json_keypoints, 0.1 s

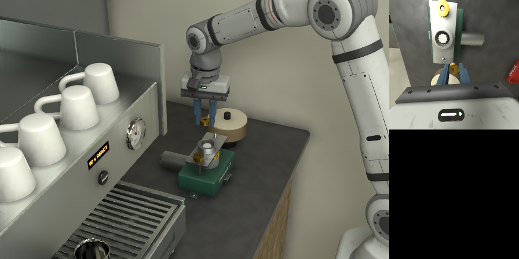R 546 -212 122, 0 0 -100, 99 14 0, 23. Base. Camera 121 906 864, 32 -78 -54, -93 -37 0
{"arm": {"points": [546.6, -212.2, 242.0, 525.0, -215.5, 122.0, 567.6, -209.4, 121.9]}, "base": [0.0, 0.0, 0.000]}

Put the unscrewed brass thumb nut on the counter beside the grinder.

{"arm": {"points": [574.3, -219.8, 226.6, 557.2, -214.5, 106.7, 590.6, -225.1, 106.6]}, "base": [-0.1, 0.0, 0.000]}
